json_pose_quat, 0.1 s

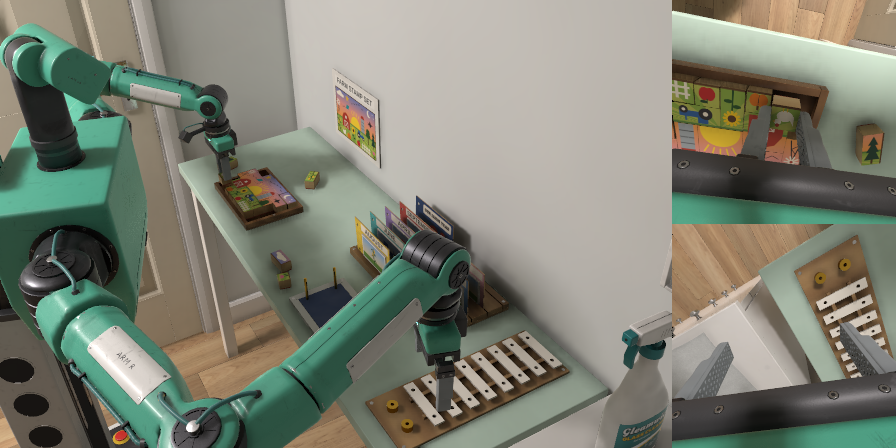R 601 -399 221, 0 0 -100, 0 100 0, 110. L 287 556 69, 1 1 -100, -32 95 1, 26. Base. Camera 393 -1112 1004, 9 82 -57, 99 -15 -6
{"right": {"position": [0.601, -0.399, 0.221], "rotation": [0.001, 0.000, -1.000, 0.000], "gripper": 0.110}, "left": {"position": [0.287, 0.556, 0.069], "rotation": [0.004, -0.162, 0.987, 0.003], "gripper": 0.026}, "base": [0.000, 0.000, 0.000]}

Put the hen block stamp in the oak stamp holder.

{"right": {"position": [0.601, -0.399, 0.220]}, "left": {"position": [0.288, 0.557, 0.057], "rotation": [0.005, -0.158, 0.987, -0.001], "gripper": 0.016}}
